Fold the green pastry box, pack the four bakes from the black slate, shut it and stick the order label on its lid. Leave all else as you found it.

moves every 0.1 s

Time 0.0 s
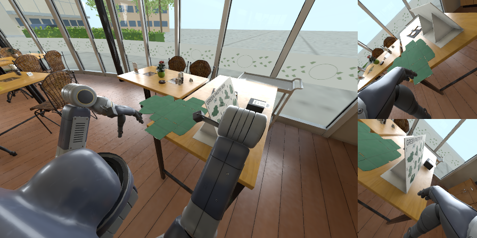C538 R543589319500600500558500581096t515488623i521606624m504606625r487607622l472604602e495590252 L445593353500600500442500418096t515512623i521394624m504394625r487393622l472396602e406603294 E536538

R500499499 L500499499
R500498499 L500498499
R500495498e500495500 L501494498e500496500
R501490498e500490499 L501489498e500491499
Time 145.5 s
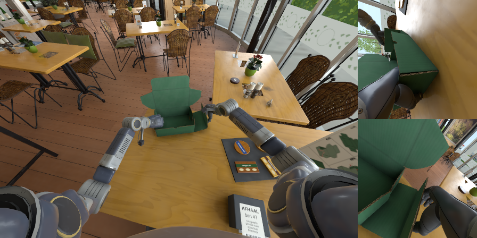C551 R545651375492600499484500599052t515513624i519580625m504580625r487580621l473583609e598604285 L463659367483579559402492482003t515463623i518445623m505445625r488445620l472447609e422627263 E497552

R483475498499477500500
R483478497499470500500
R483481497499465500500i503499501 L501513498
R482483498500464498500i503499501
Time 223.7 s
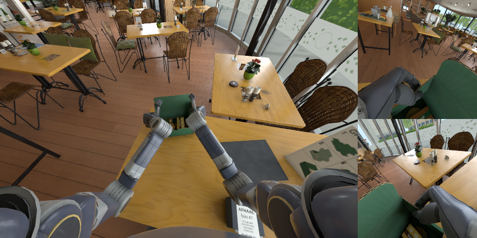C552 R520636374456562565587510549000t515542624i520555626m504555625r488554621l472550609e557631265 L465636365521559578598493479000t516459624i521445625m506446626r487450621l472450609e443632257 E497552

R499522483528489497500t501521491i500483493 L508525483526511511500t497479492m499511495
R497520487523491497500m500495498r500499500 L508524488520508508500t497480492
R497516491516492497500t498521492m500496498 L507520492514506506500t497481492i499513495r501502499
R496510494509494499500t496520492i496482493 L506514495508505503500t496482492i499513495
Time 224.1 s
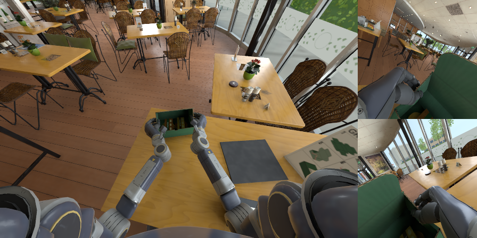C551 R521643370452541578581487557000t519541625i524557627m504553624r488552621l472550609e554634243 L466643361521536591595516472000t516459624i521443626m504446626r487451621l472450609e444634239 E497552

Rm500498499 L505509497
R495501498501496500500 Lt496483493
hold
Rt498519493 Li500513495
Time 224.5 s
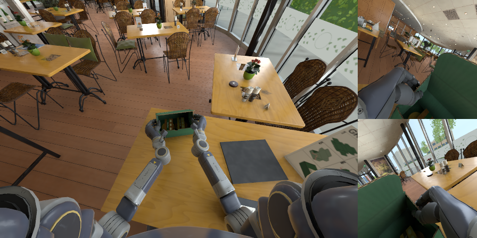C551 R521644369451538578580485558000t516541624i519557627m504554625r488552621l472550609e553634242 L467644360522534592594517472000t516459624i520443626m504446626r488452620l472450609e444634238 E497552

Rt498516494i500484494
Rt499507498i501493498m500499500
Rt500499500i500501500m500501500
Rt500498500i500502500m500502500r500502500l500502500 Lt495483493
Rt500497500i499502500m500503500r500504500l500504500
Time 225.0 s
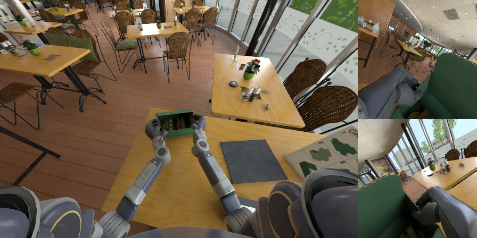C551 R520644369450538578580485559004t516539625i519561627m503556625r488552621l472551609e553634241 L467645360522534592594517472000t516459624i520443626m504446626r488452620l472450609e444634238 E497552

Rt500497500i499502500m500504500r500505500l500505500
Rt499490499i500507498m500511500r500510500l500516500
R499501500t499489499i501508497m500511500r500511501l500514500
Ri502507497l500509500
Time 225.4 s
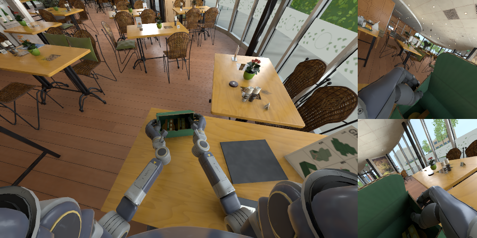C551 R520644369449538577579485560021t515531624i519568626m503565625r488563621l472565609e553634241 L467645360522534592594517471000t516459624i521444625m504447626r488452620l472450609e444634238 E497552

Rt500496500i502503498m501501500l500504500
R500499499i502499500r500502500
R502493494500499499500i501497501l500502500
R504485488500499498500t500495500i500501501m500505500r500505500l500506500
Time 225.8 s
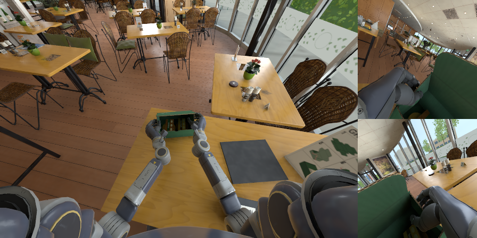C551 R520644368448538577578485560027t515527624i521570624m504567625r488567622l472569609e553633240 L467645360523534591594517470000t516459624i521444625m504447626r488452620l472450609e444634238 E497552

R506480484500498497500t500487500i499511500m500513500r500513500l500514500
R508478483500497496500t500482500i500517500m500518500r500514501l500516500
R510481488497496490500i500513500r500513500
R512485494494493482500l501504500
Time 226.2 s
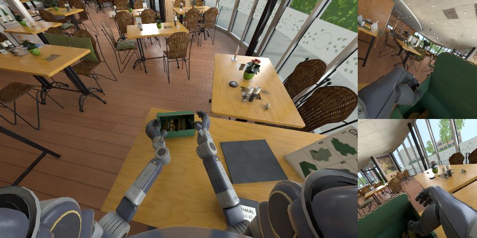C551 R524634362449545573574479564059t515510624i521584625m504584625r488582622l472586610e551633233 L468645360523534591594516470000t516460624i521444625m504447626r488452620l472450609e444634238 E497552

R513487496493491476500l500503500
R515487497492490472500
R516486497491489470500r500501500
R514484497491488469500
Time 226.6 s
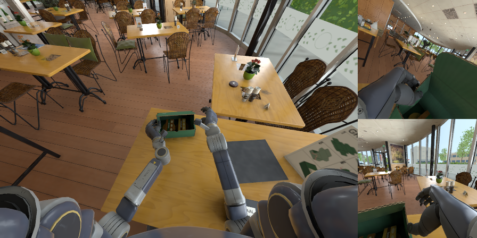C551 R530630360460568562555464575063t515508624i521586625m504586625r488586622l472589609e552633238 L468645360523534591594516470000t515460624i521444625m504448626r488452620l472450609e444634238 E497552

R512481499490488469500
R507473504490485472500 Lt495483493i500513495m501510494
R500465508489480477500e506495564
R489458512488477481500e507485579
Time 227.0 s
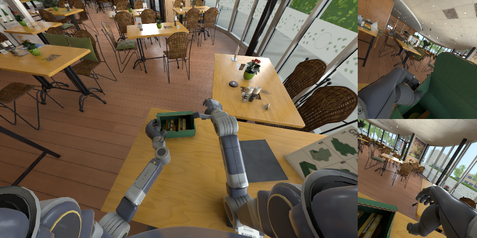C551 R535619361485590541514461591063t515508624i521586625m504586625r488586622l472589609e555633258 L467645360523534591594516470000t516460624i522445625m505448625r488452620l472450609e444634238 E497552

R476455515488476486500 Li499511496
R464468514491483491500
R452484511496492495500
R448497507499497498500
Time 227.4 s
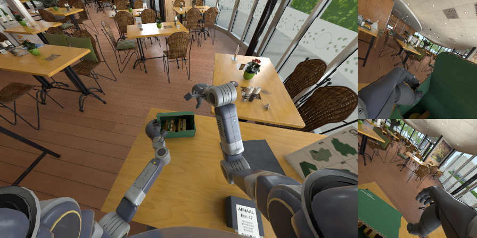C552 R519605366491596525485474595063t515508624i521586625m504586625r488586622l472589609e554622286 L467645360523534591594516470000t516460624i522445625m506448625r488452620l472450609e444634237 E497552

R451505504
R464512497
R480516490500500500500t500502500i500498500r500499500l500498500
R493521486499500500500t500501500i500499500m500499500l500501499
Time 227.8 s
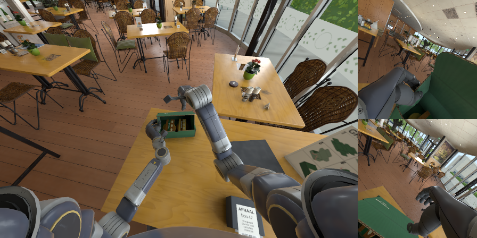C552 R503610366491597525484474595063t515508624i521585625m504586625r488586622l473588610e549622287 L468645360523534591594516470000t516460625i522445625m506448625r488452620l472450609e445634237 E497552

R501524485498500500500t500501500i500499500m500500501r500498500l500499500
R503527488498500500500t500501500m500498500r500499500
R501529493497500500500t499500500i500499500m499500500r500498500l500497500
R500530498i500498500m500498500l500499500
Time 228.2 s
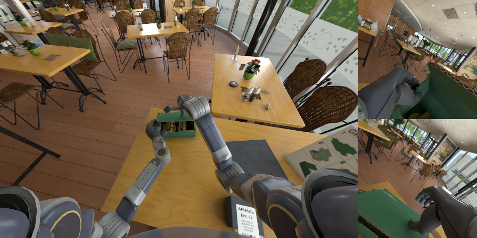C551 R503620361491597522484477596054t516516624i521584625m504584625r488584622l473586610e550627279 L468645360523534591594516470000t511462625i522445625m505448625r489452620l472450609e444634238 E497552

R500528501498500499500t499494501l500499500 Lt502480493r499499501
R500521501t499491501 Lt506478493m499508496r499498501
Rt499488501 Lt509478493
Rt499486501
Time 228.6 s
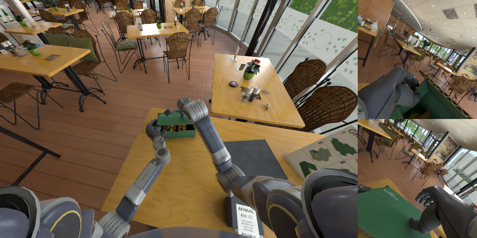C551 R503626362491598520484478596049t516519623i521583625m504583625r488583622l473585610e551628277 L468645360523533591594516470000t509462625i522445625m504449624r489452620l472450609e444634238 E497552

Rt498484501
R501507499t498483501 Lt507478492
R500501500500504499500t498482501
R499493499500508499500t498481500
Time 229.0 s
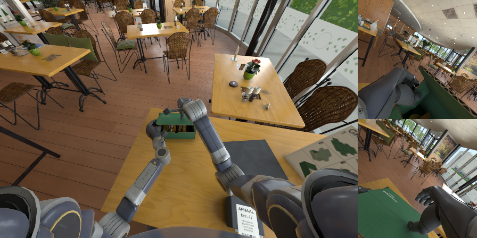C551 R503625362493598520488479597059t515509625i521583625m504583625r488583622l473585610e550627277 L468645360524533591594517469000t512462625i522446625m504450624r488452620l472450609e444634238 E497552

R498487496500508500500t498486499
R498483492500506500500t499492499
R499483485t500502500
R501486481501501500500t501509501
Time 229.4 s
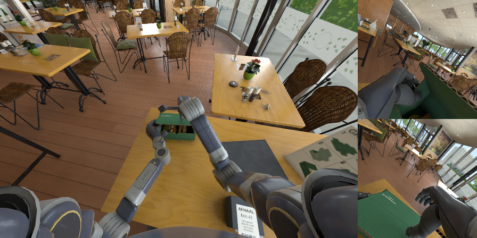C552 R502618358494598521495479598067t514501624i521583625m504583625r488583622l473585610e548626280 L468645360524534591594516469000t513461625i522446625m504450624r488452620l471450609e444634237 E497552

R501495481t501511500 Lt505479492m501505497r500499501l502501499
R501503485t501508500
R500509489
R500513493
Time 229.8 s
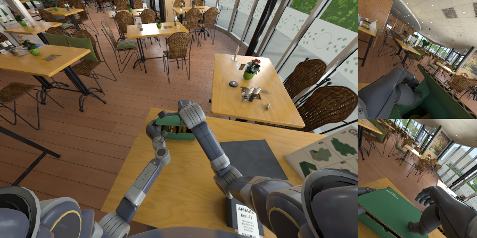C551 R503619352494598521495478598057t515511624i521583625m504583625r488583622l473585610e548628275 L468645360524534591594516469000t514461625i522446625m504450624r489452620l472450609e444634237 E497552

R500516495
R500518497 Lt506479492r499499500l500501500
R500519499
R500518500t500498500
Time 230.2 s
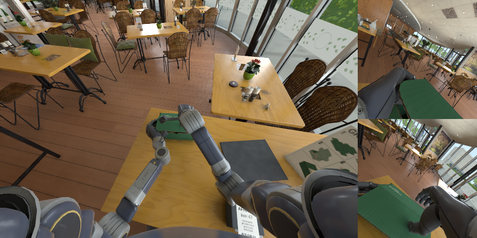C551 R503626351494598521495479598057t515511624i521583625m504583625r488583622l473585610e550630270 L468645360524534591594517469000t513461625i522446625m504450624r488452620l472450609e444634238 E497552

R500513500t500498501
Lt507479492m500505498
hold
hold
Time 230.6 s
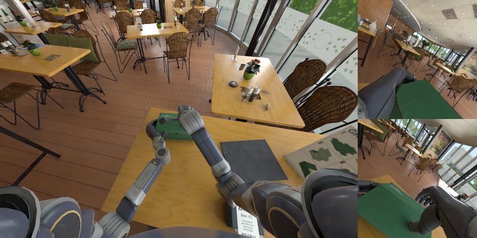C551 R503627351494598521495479598056t515512625i521583625m504583625r488583622l473585610e550630270 L468645360524533591594517469000t514461625i522446625m504450624r488453620l472450609e444634238 E497552

R500500500500504500500t500497500 Lt504489497i499505498m500502499
R500493500500508500500 Lt499500500i500499500m501500500r500499500l500499500
R499486501501508500500 Lt499502500i500498500m500498500r500498500l500498500
R499480502501506500500 Lt499503500i500497500m500497500r500496500l499498500
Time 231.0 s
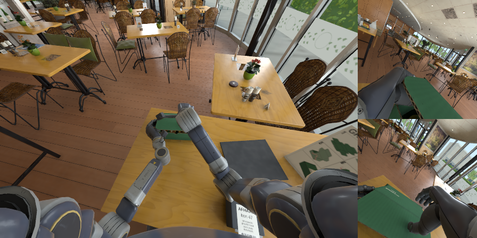C552 R503624351495598521504479598058t514510624i521583625m504583625r488583622l473585610e548629273 L468645360524534591594517469001t514463625i522445625m504449624r488452619l472449609e444634237 E497552

R500476505501504500500t501498500 Lt499503500i500496500m500496500r500495501l500496500
R500475507t501500500 Lt500507499i500492500m500491500r499489502l500488500
R500480506t500501500 Lt501509499i500490500m500487500r499481502l500485500
R500486505 L499500498500501501500m500489500r499481502l500488500
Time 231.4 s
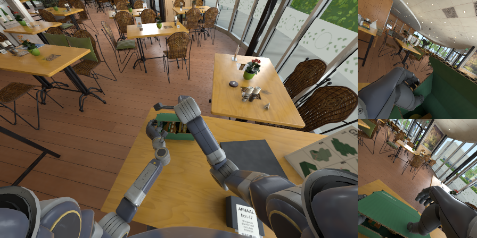C552 R503613354496598522507479597058t515510625i521583625m504583625r488583622l473585610e545625281 L468646360524534591594516469020t514471624i522435625m504437624r488438621l472435609e444634237 E497552

R501493502 L499492493499506501500t501504500i499496500m500494501r500490501l501493500
L499485487498511502500r500498501
L498480483499515502500
L495479482499516502500t500503500i500497500m500496500r500498500l500496500
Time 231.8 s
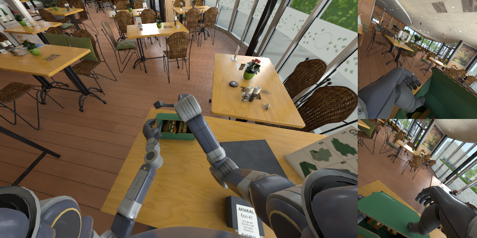C552 R503612355496598522507479597058t515510625i521583625m504583625r488583622l473585610e545624283 L468639354540537584586518452026t515474625i521433625m504433625r488432622l473431609e448632226 E497552

L483481484500511502500t500511500i500488500m500488500r500489500l500488500
L473484488500505502500t500519500i500481500m500482500r500481500l500480500
L479491495497506503500t500517500i500483500m500483500r500483500l501486500
L490498501495509505500
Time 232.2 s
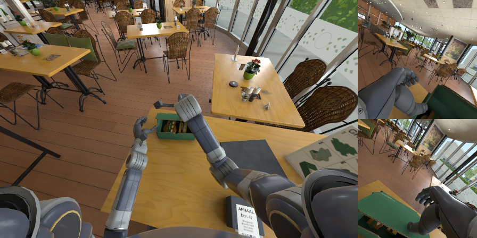C552 R503612355496598522507479597058t515510625i521583625m504583625r488583622l473585610e545624283 L459634350548542577579519441063t515492625i521414625m504414625r488413622l473412609e449630218 E497552

L495500505494510506500l500498499
R500499499 L496501505493511507500
Re503498504 L497501507492513508500
L499502509491515509500l500499500
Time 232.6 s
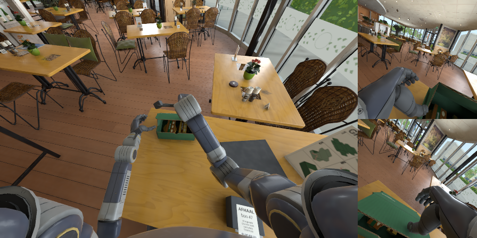C552 R503612355496598522507478597058t515510625i521583625m504583625r488583622l473585610e546624283 L458635353555555562564519426068t515494625i521412625m504412625r488412622l473410609e444632224 E497552

L501503510491517510500
L501504512489520512500
L501505515487524514500
L501505517486526515500
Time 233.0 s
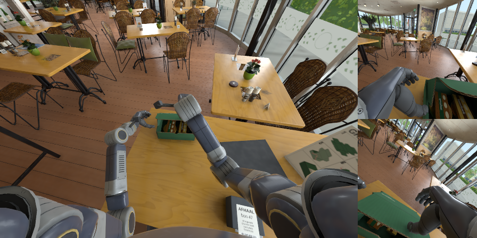C552 R503612355496598522507478597058t515510625i521583625m504583625r488583622l473585610e546624284 L459638358559574531533513406068t515494625i521412625m504412625r488411622l473410609e449634243 E497552

L501505517485526515500
L501505515486523514500
L501504512489519512500
L501502506493512508500
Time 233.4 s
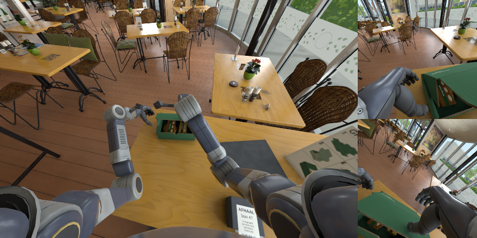C552 R503612354496598522507479597058t515510625i521583625m504583625r488583622l473585610e546624283 L459641363548587498500498400068t515494625i521412625m504412625r488411622l473410609e452628268 E497552

Le503494512
hold
hold
hold
hold
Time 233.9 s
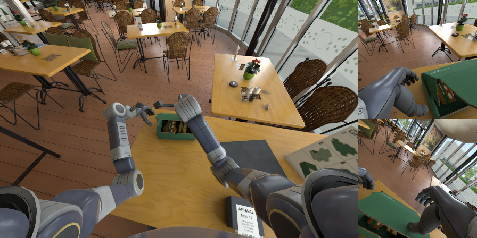C552 R503612355496598522507479597058t515510625i521583625m504583625r488583622l473585610e546624283 L459641363547588496498496400068t515494625i521412625m504412625r488411622l473410609e453627272 E497552

R500500500
R501501500
hold
hold
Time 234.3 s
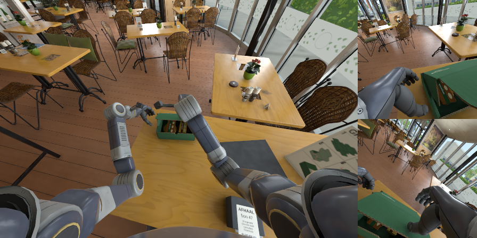C552 R503613355496598522507479597058t515510625i521583625m504583625r488583622l473585610e546624283 L459641363547588496498497400068t515494625i521412625m504412625r488411622l473410609e453627271 E497552

hold
R497497499 L503506499501496490500
R493496499499499500500 L507512498501492481500
R487496499 L509516497500492481500
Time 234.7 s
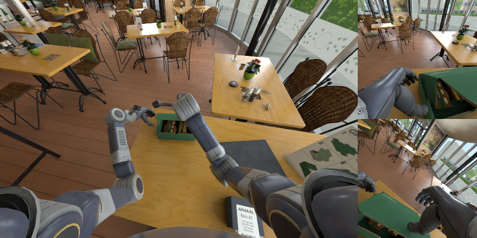C552 R502612355496598521506479598058t515510625i521583625m504583625r488583622l473585610e545623284 L461644363559580500504497400068t515494625i521412625m504412625r488411622l473410609e453629268 E497552

R483498498 L511516498501493485500
R483499499 L510515498501496491500
R485499499 L509514498
R489500499 L506513499
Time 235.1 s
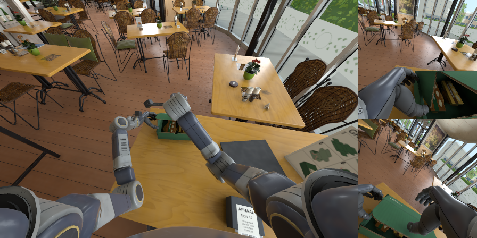C552 R494612355496598521506480598058t515510625i521583625m504583625r488583622l473585610e542621287 L466651363571571505510497401068t516495625i521412625m504412625r488411622l473410609e453630262 E497552

R492500499 L503512499
L502510498
R499500500 Lt496499500
hold
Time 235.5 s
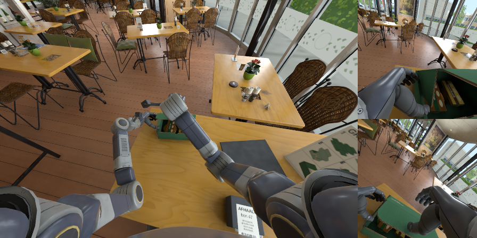C551 R492612355496598521506479598058t515510625i521583625m504583625r488583622l473585610e541621288 L466652364571570506510498401068t519495625i523412625m504412625r488411622l473410609e453631262 E497552

Lt494499500i498499501
Li497499501
Lt493498499
R501503499 Lt492497499i497498500
R501509496499500500500 Li497498500
